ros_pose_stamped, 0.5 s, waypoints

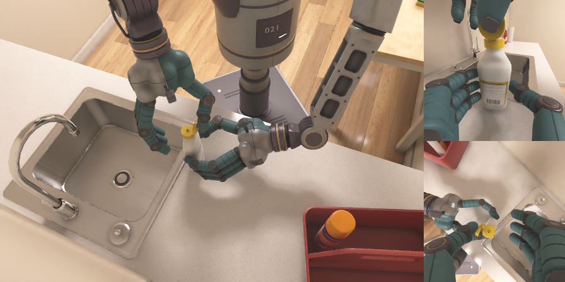R 561 -481 246, 34 0 -94, 0 -100 0, 87, tips 0 -59 232, 37 56 234, 0 56 234, -37 56 234. L 547 -451 89, -35 -91 -22, -93 36 0, 73, tips 0 51 231, 37 -50 235, 0 -50 234, -37 -49 234. Camera 1039 -497 968, -49 10 -86, 35 93 -10
right_pose: {position: {x: 0.5608, y: -0.4809, z: 0.2458}, orientation: {x: 0.985, y: 0.002, z: 0.170, w: 0.001}}
right_gripper: {position: 0.0872}
right_thumb: {thumb_x: 0.0000, thumb_y: -0.0594, thumb_z: 0.2319}
right_index: {index_x: 0.0368, index_y: 0.0560, index_z: 0.2341}
right_middle: {middle_x: 0.0000, middle_y: 0.0562, middle_z: 0.2344}
right_ring: {ring_x: -0.0368, ring_y: 0.0560, ring_z: 0.2342}
left_pose: {position: {x: 0.5468, y: -0.4511, z: 0.0888}, orientation: {x: 0.442, y: -0.646, z: 0.351, w: 0.514}}
left_gripper: {position: 0.0730}
left_thumb: {thumb_x: 0.0000, thumb_y: 0.0509, thumb_z: 0.2312}
left_index: {index_x: 0.0368, index_y: -0.0497, index_z: 0.2346}
left_middle: {middle_x: 0.0000, middle_y: -0.0504, middle_z: 0.2344}
left_ring: {ring_x: -0.0368, ring_y: -0.0490, ring_z: 0.2342}

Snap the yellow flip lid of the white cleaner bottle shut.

right_pose: {position: {x: 0.5390, y: -0.5262, z: 0.2517}, orientation: {x: 0.986, y: 0.002, z: 0.168, w: 0.002}}
right_gripper: {position: 0.0875}
right_thumb: {thumb_x: 0.0000, thumb_y: -0.0597, thumb_z: 0.2320}
right_index: {index_x: 0.0369, index_y: 0.0564, index_z: 0.2341}
right_middle: {middle_x: 0.0000, middle_y: 0.0566, middle_z: 0.2345}
right_ring: {ring_x: -0.0369, ring_y: 0.0564, ring_z: 0.2343}
left_pose: {position: {x: 0.5468, y: -0.4511, z: 0.0889}, orientation: {x: 0.442, y: -0.646, z: 0.352, w: 0.514}}
left_gripper: {position: 0.0584}
left_thumb: {thumb_x: 0.0000, thumb_y: 0.0321, thumb_z: 0.2275}
left_index: {index_x: 0.0369, index_y: -0.0381, index_z: 0.2328}
left_middle: {middle_x: 0.0000, middle_y: -0.0378, middle_z: 0.2326}
left_ring: {ring_x: -0.0369, ring_y: -0.0395, ring_z: 0.2332}
